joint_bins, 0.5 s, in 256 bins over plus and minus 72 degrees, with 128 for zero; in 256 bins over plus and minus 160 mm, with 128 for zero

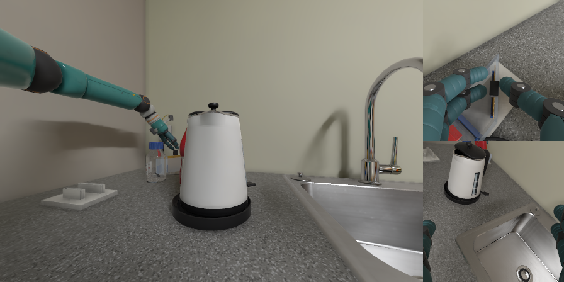R joints 62 61 -5 122 106 -70 65, 403 -91 295, 27 87 -42, 93 -12 36, 126, tips 0 -75 146, 12 74 147, -12 74 147. L joints 69 101 -68 61 -52 54 -127, 518 675 127, 64 -5 -77, -11 -99 -3, 12, tips 0 15 145, 12 -14 147, -12 -15 147. Torso joints 478. Base. Head 46 0. Camera 171 65 153, 70 72 0, 72 -70 0

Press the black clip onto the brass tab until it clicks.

128 128 128 128 128 128 128 255 128 128 128 128 128 128 128 128 128 128 127 128 127 127 128 129 0 128 124 128 128 133 128 128 132 128 128 128 128 128 128 128
